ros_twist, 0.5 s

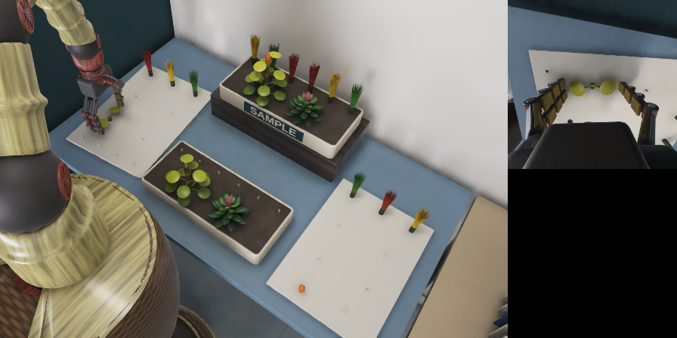R 445 431 26, 0 0 -100, 98 21 0, 109. Base. Camera -54 -436 1053, 48 32 -82, 58 -81 3

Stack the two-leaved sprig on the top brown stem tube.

twist: {linear: {x: 0.001, y: -0.001, z: 0.000}, angular: {x: 0.00, y: 0.00, z: 0.00}}
gripper: {position: 0.089}
cmd_vel: {linear: {x: 0.000, y: 0.000}, angular: {z: 0.000}}
